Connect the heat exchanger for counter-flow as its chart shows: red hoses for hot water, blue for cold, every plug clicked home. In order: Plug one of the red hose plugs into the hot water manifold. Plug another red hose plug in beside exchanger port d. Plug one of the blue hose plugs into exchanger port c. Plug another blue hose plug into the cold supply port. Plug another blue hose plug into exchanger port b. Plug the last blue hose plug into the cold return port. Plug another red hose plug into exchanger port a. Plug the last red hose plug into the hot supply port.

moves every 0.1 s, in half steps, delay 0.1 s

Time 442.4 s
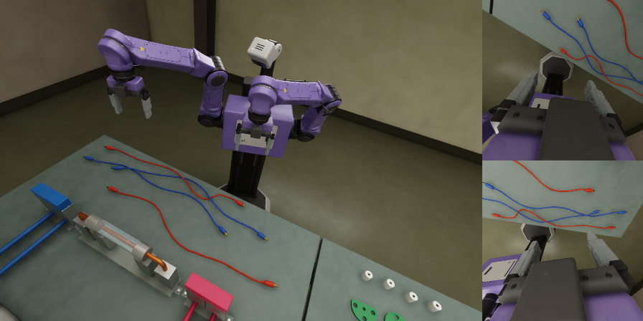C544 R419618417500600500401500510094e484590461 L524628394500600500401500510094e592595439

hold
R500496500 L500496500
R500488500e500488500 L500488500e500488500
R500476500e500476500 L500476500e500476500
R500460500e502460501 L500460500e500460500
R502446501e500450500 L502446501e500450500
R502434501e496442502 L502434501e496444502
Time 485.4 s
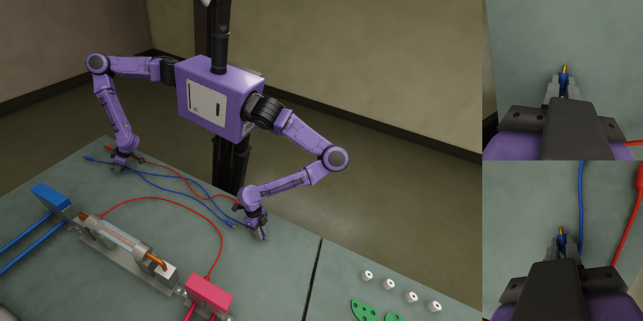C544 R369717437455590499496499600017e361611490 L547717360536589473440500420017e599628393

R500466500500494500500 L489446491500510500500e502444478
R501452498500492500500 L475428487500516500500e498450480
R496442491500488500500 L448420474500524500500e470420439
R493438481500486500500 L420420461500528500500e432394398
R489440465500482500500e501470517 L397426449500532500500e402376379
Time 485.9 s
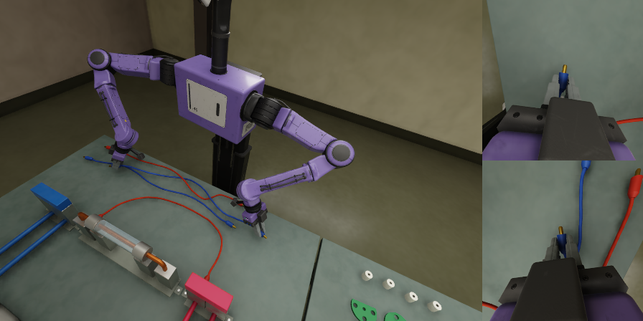C544 R369709436456590496490500599017e361608496 L541705356533589469432499427017e596615385

R482444450500478500500 L379432445503532499500e388392389
R479446439500474500500 L370434444502532501500
R478446434500472500500 L367436444502532501500
R479446432500472500500 L369434445501534503500
R478446429499472502500 L371436446500534500500
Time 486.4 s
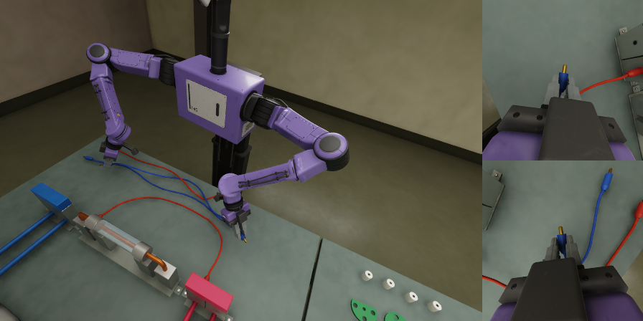C544 R365698425457590489474499597017e361603496 L518692345526589463418500443017e574598367

R478446429498472499500 L369440457500534500500
R477446428498470499500 L364450471500534500500
R478448429498470499500 L359462494501534503500
R478448429500470500500 L356472515501532503500e392482476
R483450430500472500500 L353478530501532503500e387490480
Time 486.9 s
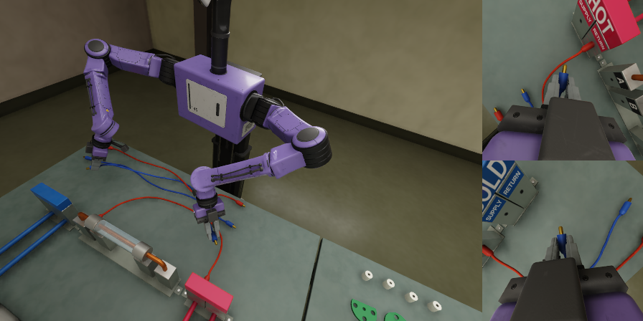C544 R361688412460590481456500590017e362598493 L491683340517589459407500463017e554590360

R488450426500472500500 L352482536500532500500e381494486
R495452426500472500500 L351484538500534500500e381498493
R502456423499470502500 L349486540500534500500
R504458422497470501500 L351486541501534503500
R508464424498470499500 L351484541501532503500
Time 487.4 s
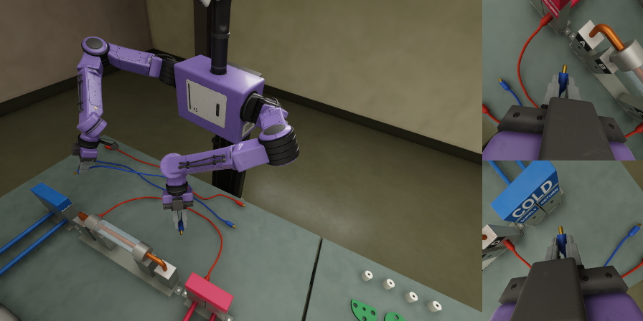C544 R360679397464589473439499580017e363595486 L463680348508589456401501484017e530589359

R507478433498472499500 L351484541501532503500
R508496446500476500500 L351484541500532500500
R505518463500478500500 L351484541500534500500
R503536476500480500500 L351486541499534502500
R502548485500480500500 L355488538501534503500
